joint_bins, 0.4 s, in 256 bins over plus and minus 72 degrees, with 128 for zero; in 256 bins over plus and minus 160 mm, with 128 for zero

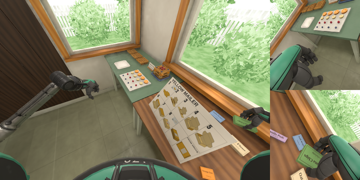R joints -48 48 47 106 50 -54 20, 299 -608 950, -1 -1 -100, 85 -52 -1, 51, tips 15 13 124, 21 79 125, 4 79 125, -13 79 121, -28 90 109. L joints 15 53 -19 121 41 -73 29, 458 248 1009, 0 -1 -100, -99 14 0, 42, tips 15 -18 124, 21 -75 125, 4 -75 126, -12 -75 121, -28 -78 110. Torso joints 375. Base. Head 0 45. Camera 90 -1 1433, 69 0 -73, -1 -100 0

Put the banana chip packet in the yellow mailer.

128 129 127 127 128 128 128 97 128 128 128 128 128 128 128 128 128 128 128 128 128 128 128 129 127 127 127 128 128 128 112 128 128 128 128 128 128 128 128 128 128 128 128 128 128 128 128 117 133 116 128 128
